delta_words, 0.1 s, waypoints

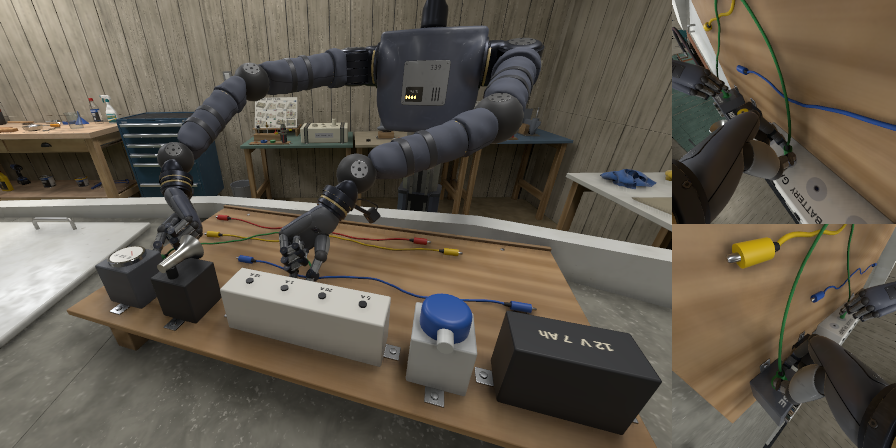R -355 330 505, -43 50 -75, 88 42 -22, 0, tips 16 37 124, 16 60 125, 7 45 63, -10 43 56, -22 42 51. L -66 331 413, -10 51 -85, 84 -42 -35, 0, tips 20 -38 123, 15 -61 125, 6 -45 63, -10 -43 56, -22 -42 51. Camera 374, -1 46 89, 100 2 0

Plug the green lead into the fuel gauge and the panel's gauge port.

R left 1 down 3 near 5 tipaway 0 close 1t503531485i505468484m500500501r500500500l501499501 L right 2 down 1 near 16 tipnear 1t499471486i506533484m500500502r500500501l500500500
